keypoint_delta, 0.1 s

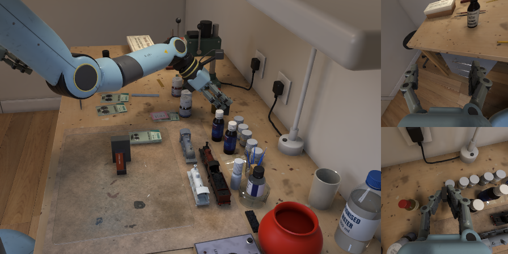R 131 509 939, 73 69 1, 1 0 -100, 11. L -577 506 1218, 61 50 62, 52 34 -78, 104. Camera 599, 2 54 84, 100 -5 0

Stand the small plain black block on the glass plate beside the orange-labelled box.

R497486500500500488500500510 L500500500
